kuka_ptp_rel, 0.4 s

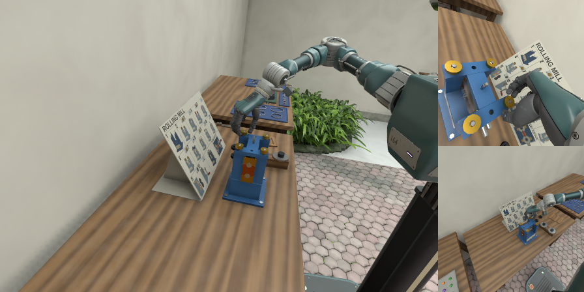R joints 118 66 -125 118 -99 42 -157, 509 -191 980, 1 0 -100, 85 53 0, 34, tips 15 22 124, 23 71 125, 7 72 125, -10 40 66, -21 40 59. Torso joints 683. Base. Camera 533 618 1362, 7 -87 -49, -99 -12 8

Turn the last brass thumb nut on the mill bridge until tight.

PTP_REL {A1 -0.08, A2 0.11, A3 0.05, A4 0.02, A5 -0.12, A6 -0.14, A7 0.15}
GRIP(19.4)
SET_thumb({thumb_x 0.6, thumb_y 6.0, thumb_z 0.0})
SET_index({index_x 0.0, index_y -4.8, index_z 0.0})
SET_middle({middle_x 0.0, middle_y -6.5, middle_z 0.0})
